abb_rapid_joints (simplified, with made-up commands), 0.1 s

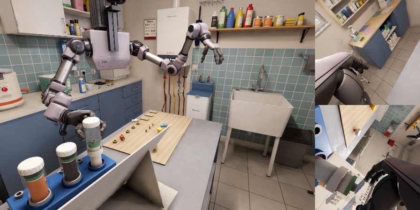R joints 7 33 101 85 -35 -133, 626 -344 183, 98 -8 -15, 9 100 0, 51, tips 15 14 124, 23 80 125, 5 80 125, -12 43 56, -28 40 51. L joints 57 26 95 27 -115 2, 592 425 424, 0 0 -100, -100 0 0, 96, tips 15 12 123, 26 -105 124, 5 -106 125, -16 -106 122, -40 -102 103. Torso joints 795. Base. Camera 1208 -492 496, -74 59 -33, 62 78 1
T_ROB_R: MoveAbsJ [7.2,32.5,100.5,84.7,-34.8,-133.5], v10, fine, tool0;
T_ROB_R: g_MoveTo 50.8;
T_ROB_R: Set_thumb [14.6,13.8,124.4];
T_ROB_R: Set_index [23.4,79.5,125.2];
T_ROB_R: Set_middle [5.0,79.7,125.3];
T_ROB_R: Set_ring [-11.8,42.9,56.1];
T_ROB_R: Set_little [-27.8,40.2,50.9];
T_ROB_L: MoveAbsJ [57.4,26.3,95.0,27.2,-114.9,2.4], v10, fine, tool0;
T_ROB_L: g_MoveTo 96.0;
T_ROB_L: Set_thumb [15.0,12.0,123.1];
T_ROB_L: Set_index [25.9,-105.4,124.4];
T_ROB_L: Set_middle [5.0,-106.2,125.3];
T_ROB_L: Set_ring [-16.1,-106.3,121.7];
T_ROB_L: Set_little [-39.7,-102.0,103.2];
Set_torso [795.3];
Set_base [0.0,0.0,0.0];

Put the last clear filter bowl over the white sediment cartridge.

T_ROB_R: MoveAbsJ [7.1,31.4,96.6,89.3,-34.8,-140.4], v200, fine, tool0;
T_ROB_R: g_MoveTo 35.9;
T_ROB_R: Set_thumb [17.8,46.9,116.4];
T_ROB_R: Set_index [22.5,63.0,122.3];
T_ROB_R: Set_middle [5.0,63.3,120.3];
T_ROB_R: Set_ring [-11.6,42.5,56.1];
T_ROB_R: Set_little [-27.6,40.3,50.9];
Set_base [-0.1,0.2,0.0];
